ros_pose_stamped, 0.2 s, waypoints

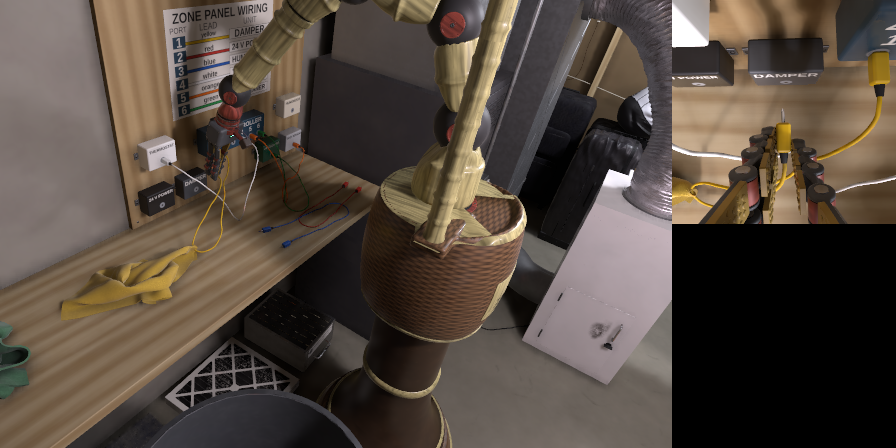R 669 161 1044, 30 0 -95, 0 -100 -1, 13. Base. Camera -228 1006 1738, 39 -72 -58, -83 -55 12
pose: {position: {x: 0.6687, y: 0.1613, z: 1.0438}, orientation: {x: -0.989, y: 0.001, z: -0.150, w: 0.003}}
gripper: {position: 0.0127}
base: {forward: 0.0000, left: 0.0000, turn_left: 0.000}

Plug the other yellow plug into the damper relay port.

pose: {position: {x: 0.6984, y: 0.1601, z: 1.0089}, orientation: {x: -0.987, y: 0.009, z: -0.161, w: 0.003}}
gripper: {position: 0.0001}
base: {forward: -0.0001, left: 0.0000, turn_left: 0.000}
